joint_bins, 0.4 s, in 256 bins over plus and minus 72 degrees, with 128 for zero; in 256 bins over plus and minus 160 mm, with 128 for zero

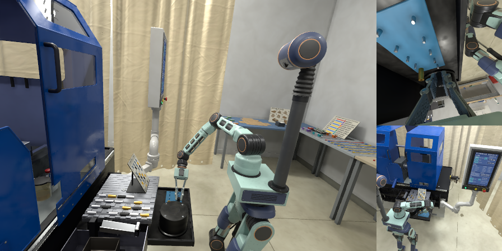R joints 74 81 35 92 -13 50 48, 367 -147 751, 1 70 -71, -100 1 -1, 16. Torso joints 428. Base. Camera 375 886 1514, -2 -96 -26, -100 0 9

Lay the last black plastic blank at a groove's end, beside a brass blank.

130 109 135 149 122 118 127 0 128 128 128 128
